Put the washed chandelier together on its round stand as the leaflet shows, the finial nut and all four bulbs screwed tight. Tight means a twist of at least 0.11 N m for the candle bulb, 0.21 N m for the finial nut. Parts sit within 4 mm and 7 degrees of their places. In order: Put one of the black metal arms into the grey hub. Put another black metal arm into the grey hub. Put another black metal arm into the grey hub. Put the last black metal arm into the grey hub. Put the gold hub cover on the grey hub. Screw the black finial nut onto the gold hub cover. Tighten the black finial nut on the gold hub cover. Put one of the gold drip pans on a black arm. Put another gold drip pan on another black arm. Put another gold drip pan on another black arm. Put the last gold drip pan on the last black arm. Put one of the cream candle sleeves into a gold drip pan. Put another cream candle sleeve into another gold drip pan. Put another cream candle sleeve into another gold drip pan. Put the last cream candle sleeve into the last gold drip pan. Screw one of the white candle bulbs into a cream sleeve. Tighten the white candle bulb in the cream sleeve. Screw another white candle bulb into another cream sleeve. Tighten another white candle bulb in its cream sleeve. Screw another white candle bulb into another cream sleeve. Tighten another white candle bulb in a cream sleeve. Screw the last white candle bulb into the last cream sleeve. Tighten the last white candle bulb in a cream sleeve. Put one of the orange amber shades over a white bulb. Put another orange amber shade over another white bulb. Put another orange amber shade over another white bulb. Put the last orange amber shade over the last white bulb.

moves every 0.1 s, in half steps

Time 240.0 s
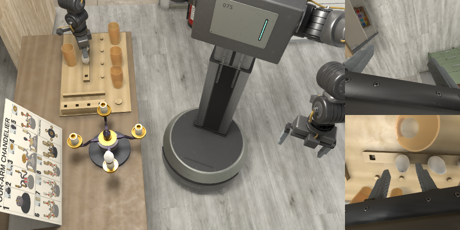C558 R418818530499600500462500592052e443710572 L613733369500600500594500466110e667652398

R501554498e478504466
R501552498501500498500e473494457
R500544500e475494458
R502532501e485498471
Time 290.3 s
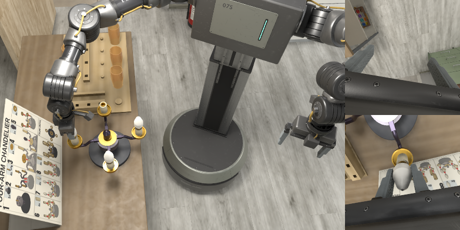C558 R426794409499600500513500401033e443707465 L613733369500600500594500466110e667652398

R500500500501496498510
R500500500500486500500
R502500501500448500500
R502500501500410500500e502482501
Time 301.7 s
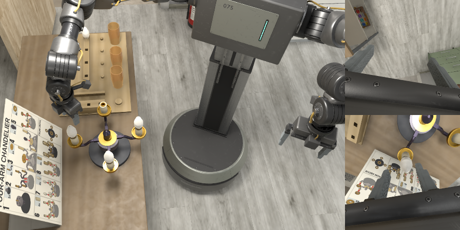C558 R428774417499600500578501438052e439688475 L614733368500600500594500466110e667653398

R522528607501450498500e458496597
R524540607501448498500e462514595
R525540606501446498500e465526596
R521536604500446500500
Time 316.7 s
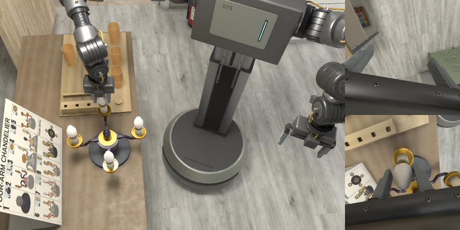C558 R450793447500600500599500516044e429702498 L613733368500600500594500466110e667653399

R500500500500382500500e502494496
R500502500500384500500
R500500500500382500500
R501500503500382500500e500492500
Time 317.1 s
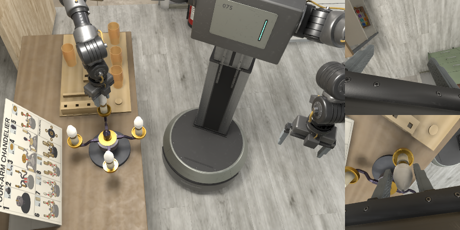C558 R450793447500600500555500584044e429701498 L613733369500600500594500466110e667653399

R502498501500384500500
R500498500500384500500
R500500500500384500500
R500500500500384500500e501488498
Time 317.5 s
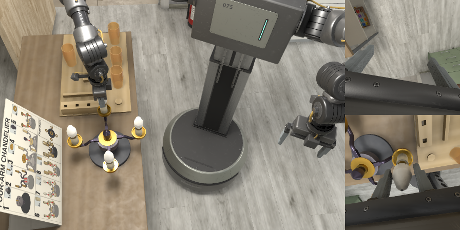C558 R450793447500600500475500597044e429700498 L613733369500600500594500466110e667652398

R500500500500384500500
R500500500500382500500
R502500501500384500500
R502500501500384500500e502492496
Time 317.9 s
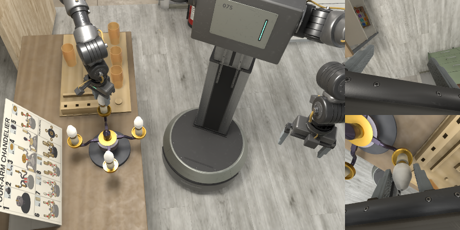C558 R451793447500600500412500547044e429698497 L613733368500600500594500466110e667653399

R500500500500384500500
R500498500500384500500
R500498500500384500500
R500500500500382500500e501490498
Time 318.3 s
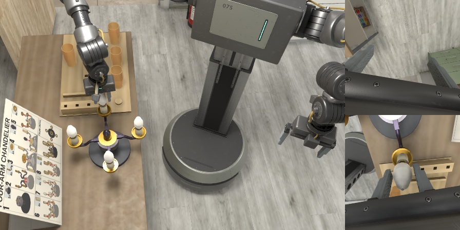C558 R451793447500600500406500466044e429697497 L613733368500600500594500466110e667653399

R499500502500382500500
R500500500500382500500
R500500500500384500500
R500500500500384500500
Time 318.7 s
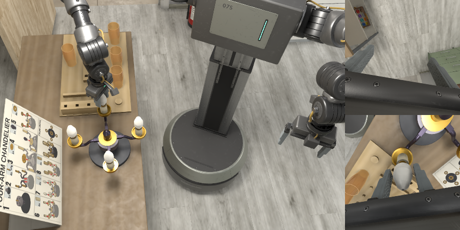C558 R450793447499600500462500408044e430696496 L613733369500600500594500466110e667653398

R500498500500384500500
R500498500501390498485
R500500500501432498500
R500500500500486500500
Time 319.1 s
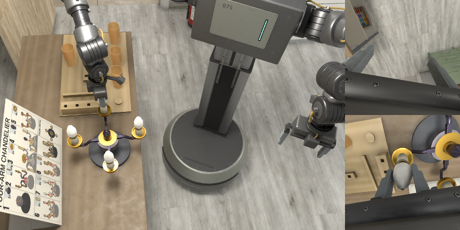C558 R450793447500600500522500402034e430695496 L613733369500600500594500466110e667653398

R502500501500548500500
R501502503500592500500
R501502503500612500500
R501502503500614500500
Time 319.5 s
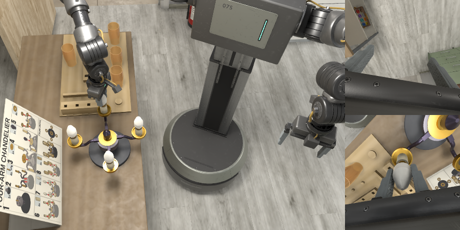C558 R450793447500600500461500408033e429697497 L613733369500600500594500466110e667653398

R501502503500618500500
R502502501500618500500e500504500
R500502500500616500500
R500502500500616500500
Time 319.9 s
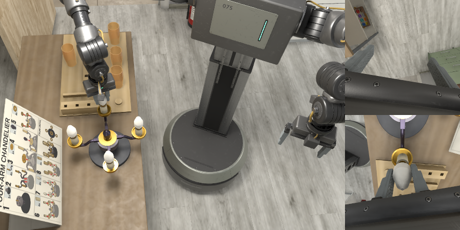C558 R450793447500600500406500467033e429698497 L613733369500600500594500466110e667653399

R500502500500616500500
R500502500500616500500e500504500
R499502502500614500500
R499502502500614500500
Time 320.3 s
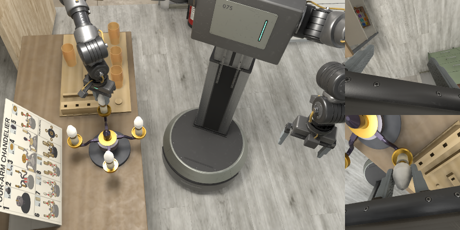C558 R451793447500600500412500547033e429700498 L614733368500600500594500466110e667653399

R499502502500616500500
R499502502500616500500e500504500
R499502502500616500500
R499502502500616500500
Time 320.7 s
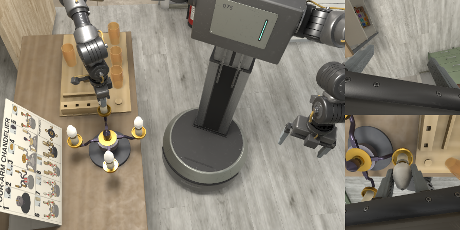C558 R451793447500600500474500597033e429701498 L613733368500600500594500466110e667653399

R499502502500616500500e498504504
R499502502500616500500
R499502502500616500500
R499502502500616500500
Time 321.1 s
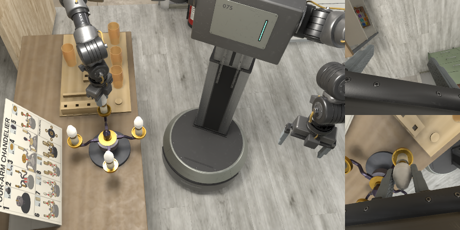C558 R451793447500600500555500584033e429702498 L613733368500600500594500466110e667653399

R499502502500616500500e499502502
R499502502500614500500
R499502502500616500500e500492500
R498502504500614500500
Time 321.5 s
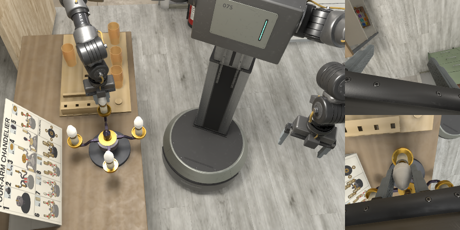C558 R451793446500600500599500517033e429702498 L613733368500600500594500466110e667652398

R498502504500616500500e499492502
R498502504500616500500
R499502502500616500500
R501502503500608500500
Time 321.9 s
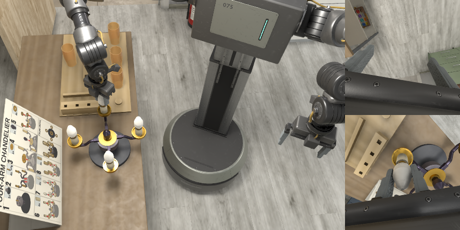C558 R450793447500600500580500440033e429702498 L613733368500600500594500466110e667652398

R501502503500570500500
hold
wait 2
R500500500500500500500
hold
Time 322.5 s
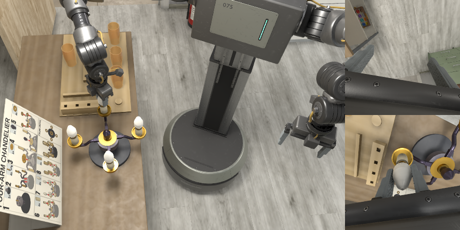C558 R450793447500600500565500424033e429703499 L613733369500600500594500466110e667652398

hold
hold
R501500503500494500510
R501500503500484500500
R501500503500448500500
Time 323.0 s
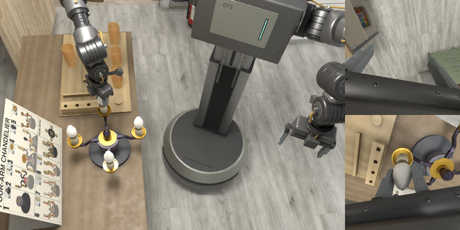C558 R450793447500600500568500427040e429703499 L613733368500600500594500466110e667652398

R499500502500408500500
R500500500500388500500
R500500500500384500500e502490496
R501500498500384500500
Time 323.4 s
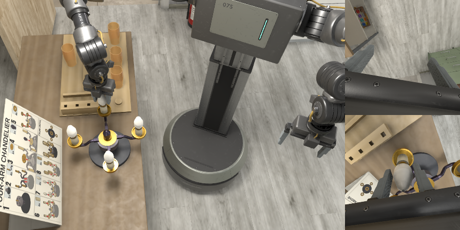C558 R450794447500600500600500490043e429703499 L613733369500600500594500466110e667652398

R501500498500384500500
R500500500500382500500
R499498502500384500500e500492500
R499498502500384500500
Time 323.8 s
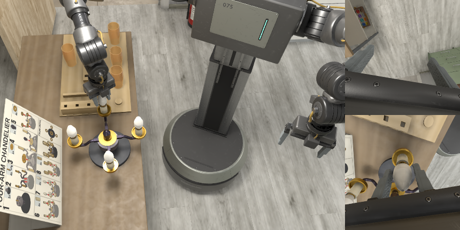C558 R450794447500600500574500568043e429701498 L613733369500600500594500466110e667652398

R500500500500384500500
R501500498500382500500e502494495
R501500498500384500500
R502500501500384500500
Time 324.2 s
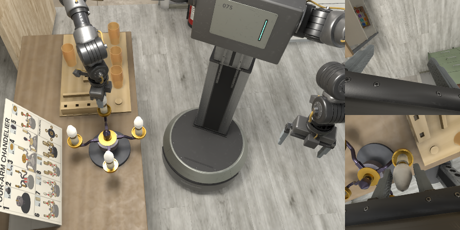C558 R450794447500600500500500600043e429700498 L613733368500600500594500466110e667653399

R501500503500384500500e501490498
R499500502500384500500
R500498500498382499500
R500500500500384500500
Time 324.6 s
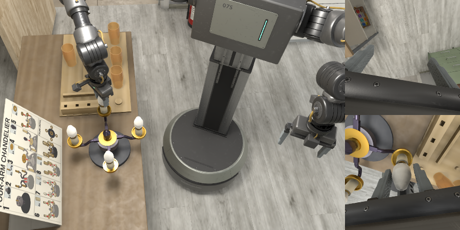C558 R450794447500600500426500567043e429699497 L613733369500600500594500466110e667652398

R500500500500384500500e502492495
R501500498500384500500
R501498498500384500500
R500500500500384500500e501492498
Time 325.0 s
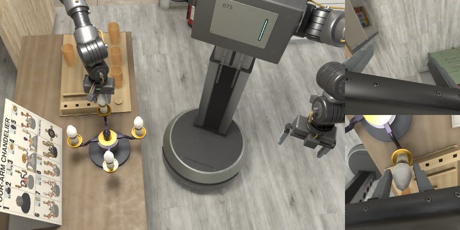C558 R450794447500600500400500491043e429698497 L613733368500600500594500466110e667652398

R499500502500384500500
R499500502500382500500
R500500500500384500500e502492496
R500500500500382500500
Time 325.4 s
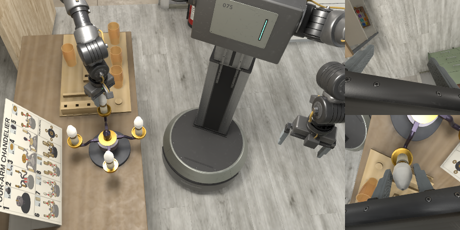C558 R450794447499600500440500420043e430696496 L613733369500600500594500466110e667652398

R500500500501384498500e499508502
R502500501501384498500
R500500500500392500485
R500498500500434500500
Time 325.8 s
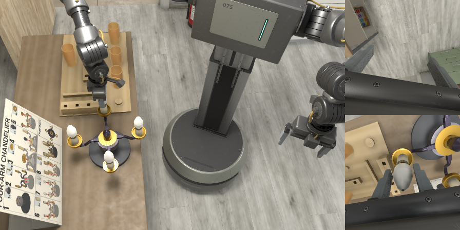C558 R450794447500600500517500401040e429697497 L613733369500600500594500466110e667652398

R500498500500488500500
R501500503500546500500
R501500503500590500500
R501500503500612500500e500502500
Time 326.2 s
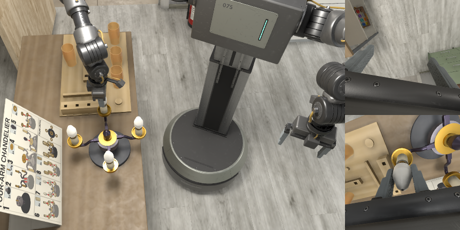C558 R450794447500600500496500400034e429698497 L613733368500600500594500466110e667652398

R501500503500618500500
R502500501500616500500
R502500501500616500500
R500500500500614500500e500504500
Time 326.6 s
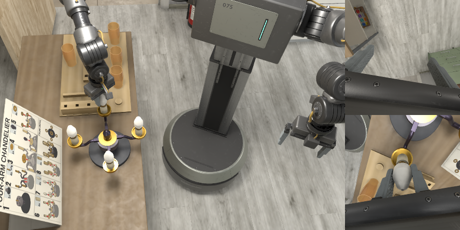C558 R450794447500600500423500436034e429699497 L613733368500600500594500466110e667652398

R500500500500616500500
R500500500500616500500
R500500500500616500500
R500500500500616500500e500504500
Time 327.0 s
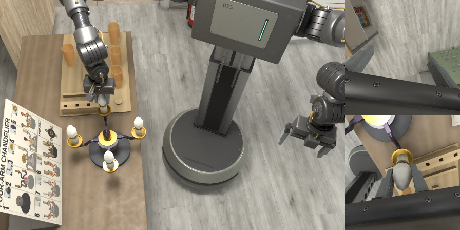C558 R451794447500600500401500513034e429700497 L613733368500600500594500466110e667652398

R499500502498614499500
R499500502500614500500
R499500502500616500500e498504504
R499500502500616500500
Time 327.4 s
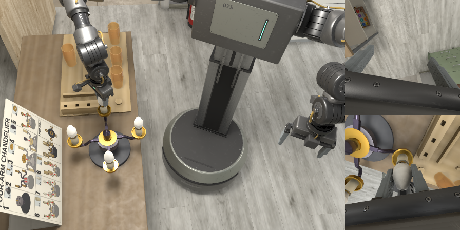C558 R451794447500600500442500581034e429701498 L613733368500600500594500466110e667652398

R499500502500616500500
R499500502500616500500
R499500502500618500500e499500502
R499500502500616500500
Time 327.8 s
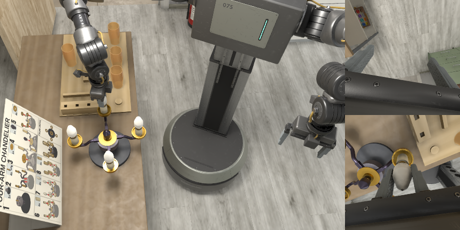C558 R451794447500600500521500598034e429703498 L613733368500600500594500466110e667652398

R499500502500616500500
R499500502500614500500
R499500502500616500500e501502503
R499500502500616500500e501488498
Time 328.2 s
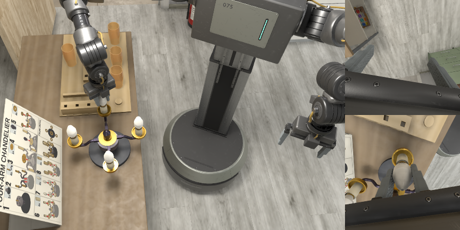C558 R451794447500600500586500551034e429704498 L613733368500600500594500466110e667652398

R499500502500616500500
R499500502500616500500e499498502
R499500502500616500500
R499500502500616500500
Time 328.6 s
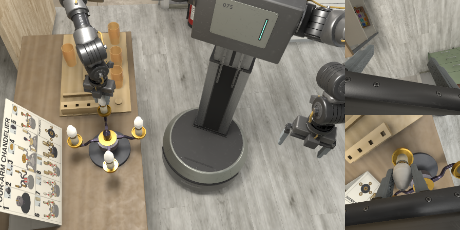C558 R450794446500600500596500472034e429703498 L613733368500600500594500466110e667652398

R501500503500608500500e498502504
R501500503500568500500
R501500503500526500500
hold
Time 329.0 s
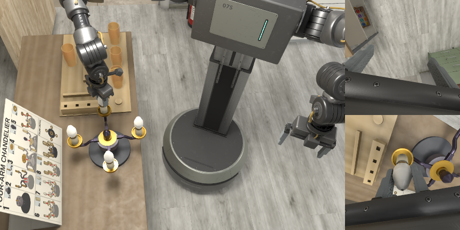C558 R450794447500600500569500428034e429703498 L613733368500600500594500466110e667652398

R501500503500500500500
hold
R501500503500498500510
R501500503500496500500
R501500503500486500500
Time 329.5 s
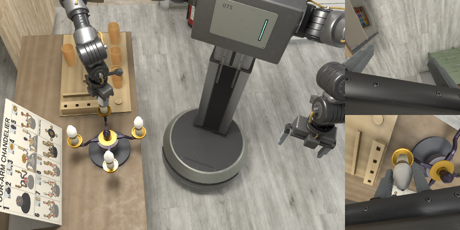C558 R450794447500600500570500429043e429703498 L613733368500600500594500466110e667652398

R501500503500450500500
R500498500500414500500
R501498498500396500500e498492499
R501500498500394500500
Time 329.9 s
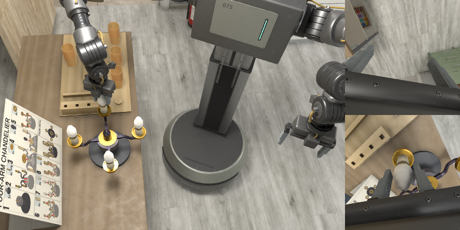C558 R450794447500600500598500480044e429703498 L613732369500600500594500466110e667652398

R500500500500392500500
R499500502500394500500e500490500
R500498500500394500500
R500500500500394500500
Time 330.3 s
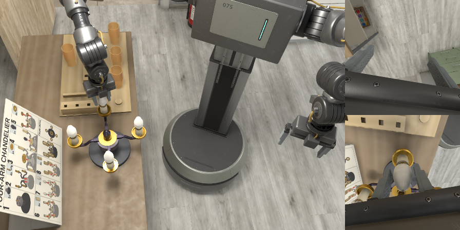C558 R450794447500600500585500553044e429701498 L613733369500600500594500466110e667652398

R500500500500394500500
R500500500500394500500
R500500500500394500500e502494496
R500500500500392500500
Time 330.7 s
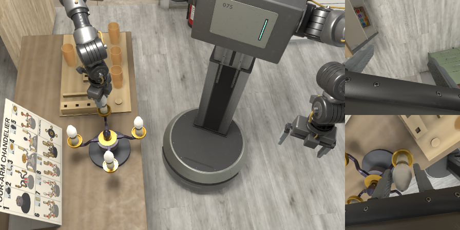C558 R450794447500600500524500597044e429701498 L613733369500600500594500466110e667652398

R500498500500394500500
R502498501500400500485e502492496
R502500501500438500500
R500500500500488500500
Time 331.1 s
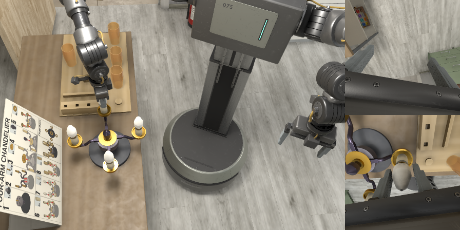C558 R451794447500600500470500595035e429699497 L613733369500600500594500466110e667652398

R500500500500548500500
R497500501500592500500
R497500501500612500500e498504504
R497500501500616500500
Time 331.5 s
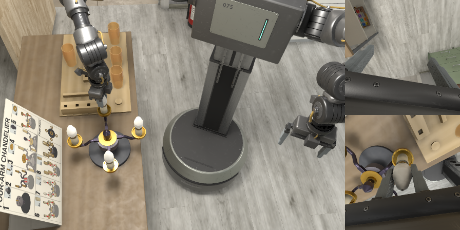C558 R451794447500600500531500595034e429701498 L613733368500600500594500466110e667652398

R497500501500616500500
R497500501500616500500e498502504
R497500501500614500500
R497500501500614500500
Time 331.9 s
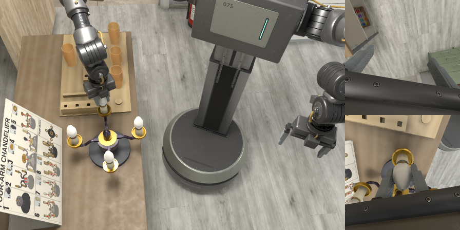C558 R451794446500600500591500541034e429701498 L613733368500600500594500466110e667652398

R497500503500616500500
R497500503500608500500
R497500503500572500500
R498500499500530500500
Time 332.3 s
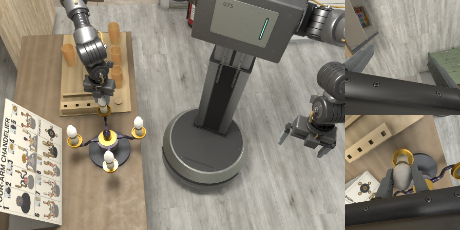C558 R451794447500600500598500482034e429703499 L614733369500600500594500466110e667652398

hold
R496500498
R496500498500502500515
Re500494500
hold
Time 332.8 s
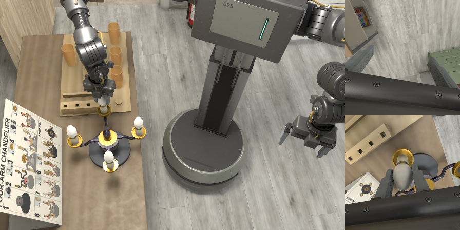C558 R450794447500600500598500480043e429703498 L614733369500600500594500466110e667652398

hold
R500494500
R502472501e502482501
R502444501500500500525e502454505
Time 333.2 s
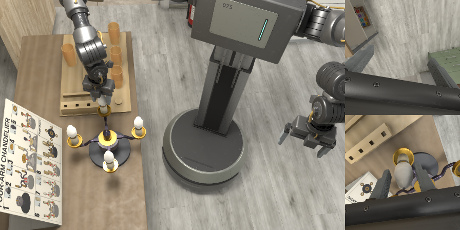C558 R450793447500600500598500480049e429701498 L613733368500600500594500466110e667652398

R501414503e505430509
R502406510500498500500e506426516
R507444538500494500500e498458539
R511500568500490500500e492498556
